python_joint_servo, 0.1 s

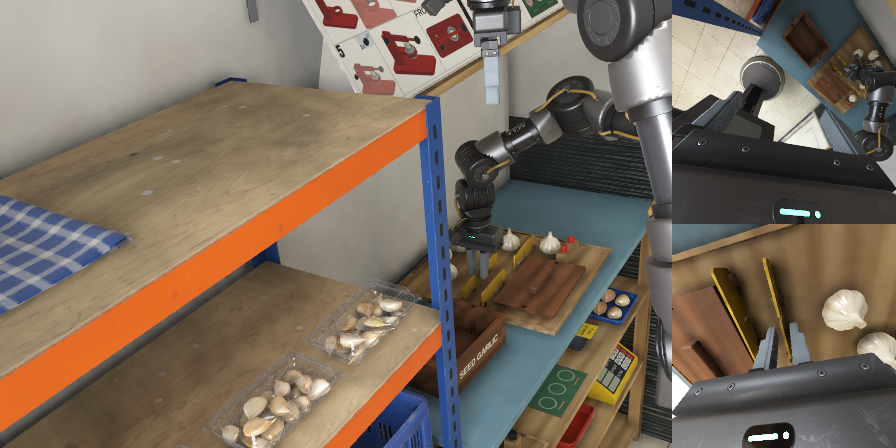R joints 95 36 -125 74 -60 12 -134, 591 -383 891, 0 1 -100, 100 -10 0, 18. L joints 165 -14 -141 65 -8 94 -127, 426 -43 1463, 0 0 -100, 34 -94 0, 110. Torso joints 788. Base. Camera 53 1015 1811, 49 -75 -45, -86 -49 -12
right.servo_j([1.655, 0.625, -2.177, 1.298, -1.044, 0.214, -2.337])
right.gripper.move(0.018)
left.servo_j([2.875, -0.240, -2.457, 1.137, -0.141, 1.648, -2.216])
left.gripper.move(0.110)
torso.move(0.788)
base.move(0.000, 0.000, 0.000)

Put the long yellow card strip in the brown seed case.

right.servo_j([1.656, 0.626, -2.177, 1.299, -1.045, 0.214, -2.337])
right.gripper.move(0.000)
